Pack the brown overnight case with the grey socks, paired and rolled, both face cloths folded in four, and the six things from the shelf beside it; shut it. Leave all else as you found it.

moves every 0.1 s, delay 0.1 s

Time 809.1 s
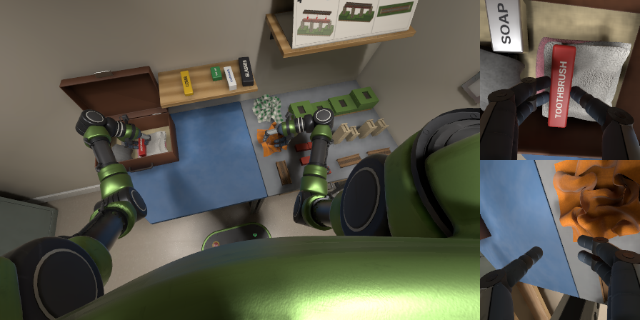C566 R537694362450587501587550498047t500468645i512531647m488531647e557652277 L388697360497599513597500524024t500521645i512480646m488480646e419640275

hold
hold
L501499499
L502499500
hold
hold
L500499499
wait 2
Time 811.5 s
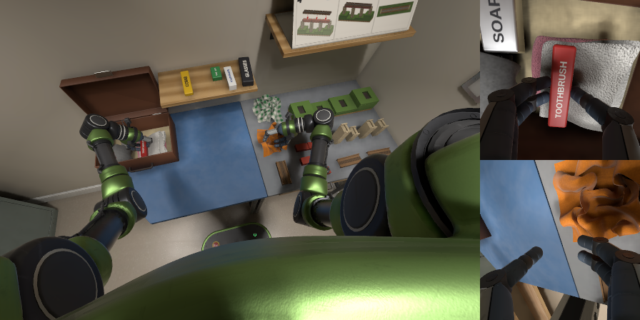C566 R537694362450587501587550498047t500468645i512531647m488531647e557652277 L388703360497599514597500523024t500521645i512480646m488481646e419640275

L500498499
hold
hold
hold
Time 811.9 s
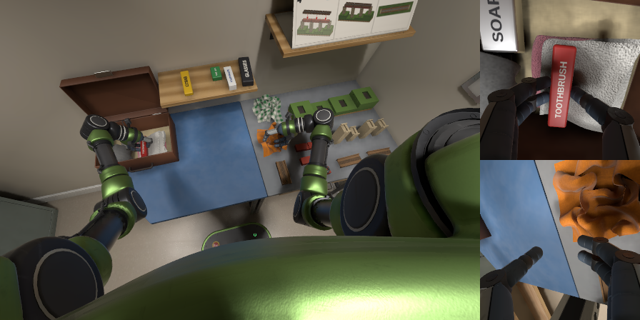C566 R537694362450587501587550498047t500468645i512531647m488531647e557652277 L388703360497599514597500524024t500521645i512480646m488480646e419640275

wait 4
Lt500496499i500503499m500503499
Lt500500499i500501500m500501500
Lt500502500i500499500m500499500
Lt500503500i500497500m500497500
Lt500503500i500496500m500496500
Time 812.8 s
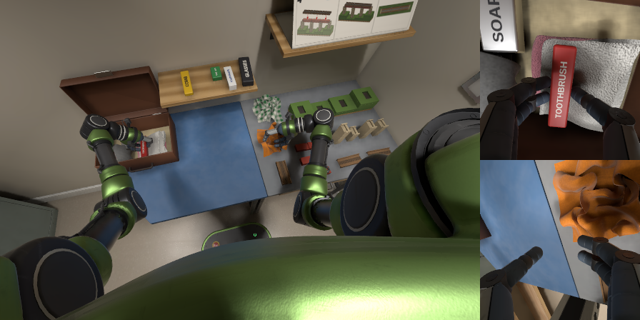C566 R537694362450587501587550498047t500468645i512531647m488531647e557652277 L388703360497599513597500524026t500523645i512480646m488480646e419640275

Lt500504500i500495500m500495500
hold
Li500497500m500497500
L500495499
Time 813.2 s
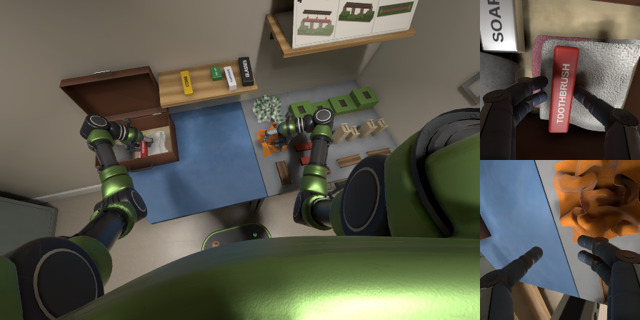C566 R537694362451587501587550498047t500468645i512531647m488531647e557652277 L388703360497599513597500524034t500527645i512475646m488475646e419640275

L500488499
L500476499i500499500m500499500
L500463499
L500463499
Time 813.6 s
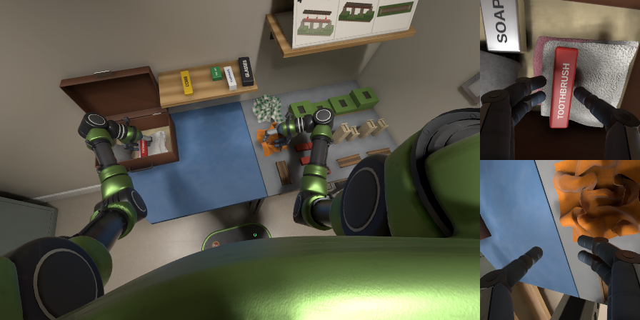C566 R537694362450587501587550498047t500468645i512531647m488531647e557652277 L388699360497599514597500524037t500527645i512474646m488474646e419640275

L500475499
Lt500501500
hold
hold
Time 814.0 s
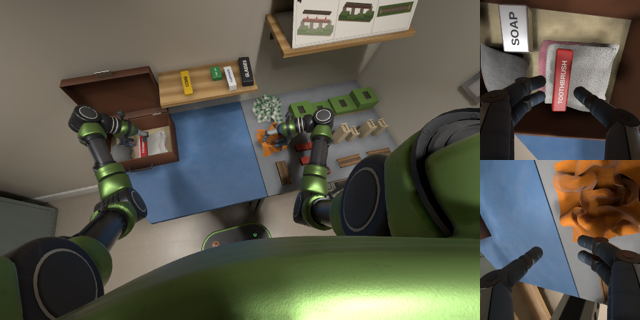C566 R537694362450587501587550498047t500468645i512531647m488531647e557652277 L388690360496599514597500524037t500527645i512473646m488473646e419640275

hold
L503490499501500500500
L507480500503500500500t500501500i500499500m500499500
L512467502504501501500
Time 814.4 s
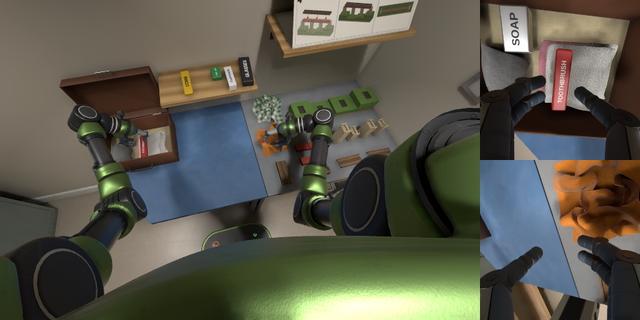C566 R537694362451587501587550498047t500468645i512531647m488531647e557652277 L388689360497599514597500524038t500528645i512473646m488473646e419640275

L516459503505501501500i500498500m500498500
L520452504506501501500
L523449505507501501500t500502500
L527450506506501501500i500499500m500499500
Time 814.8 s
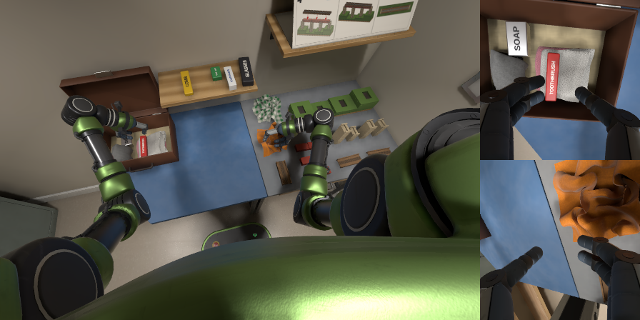C566 R537694362450587501587550498047t500468645i512531647m488531647e557652277 L394675361496598520597500523041t500529645i512472646m488472646e421642274

L530452507505501501500i500499500m500499500
L533453509503501501500i500499500m500499500
L537453511502501501500t500501500i500498500m500498500
L540454513502501501500
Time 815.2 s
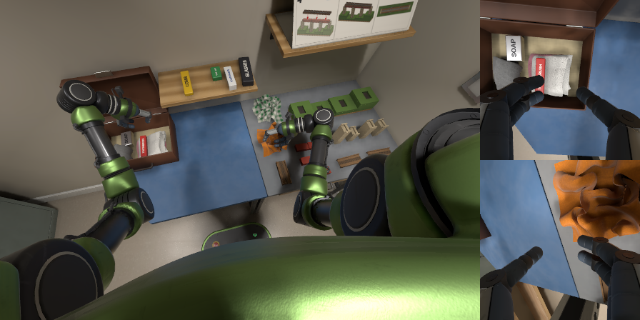C566 R537694362451587501587550498047t500468645i512531647m488531647e557652277 L404658364494596526598500521043t500531645i512471646m488471646e424642275

L543456514t500502500i500498500m500498500
L545459515502502500500
L547464516
L548471517501502500500i500499500m500499500
